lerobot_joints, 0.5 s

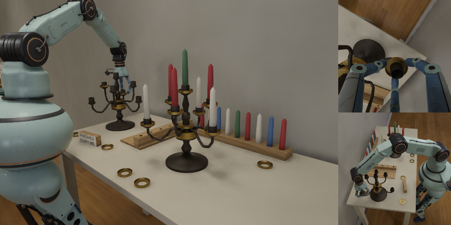R joints -11 54 70 -3 53 28, 609 119 892, -1 -3 -100, 97 -26 0, 47, tips 0 -28 146, 30 18 146, -27 17 146. Torso joints 314. Base. Camera -542 -919 1172, 82 51 -26, 52 -85 -3
{"j1.pos": -11.5, "j2.pos": 53.6, "j3.pos": 69.8, "j4.pos": -3.1, "j5.pos": 52.6, "j6.pos": 28.3, "grip.pos": 33, "thumb_x.pos": 0.0, "thumb_y.pos": -27.8, "thumb_z.pos": 146.3, "index_x.pos": 29.9, "index_y.pos": 17.9, "index_z.pos": 146.2, "middle_x.pos": -26.9, "middle_y.pos": 16.5, "middle_z.pos": 145.6, "t1.pos": 313.5, "forward.pos": 0.0, "left.pos": 0.0, "turn_left.pos": 0.0}

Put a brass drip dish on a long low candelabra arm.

{"j1.pos": -11.6, "j2.pos": 53.4, "j3.pos": 69.8, "j4.pos": -3.1, "j5.pos": 52.7, "j6.pos": 28.4, "grip.pos": 22, "thumb_x.pos": 0.0, "thumb_y.pos": -18.4, "thumb_z.pos": 143.2, "index_x.pos": 13.9, "index_y.pos": 7.9, "index_z.pos": 140.2, "middle_x.pos": -11.9, "middle_y.pos": 7.5, "middle_z.pos": 140.6, "t1.pos": 313.4, "forward.pos": 0.1, "left.pos": -0.1, "turn_left.pos": 0.0}
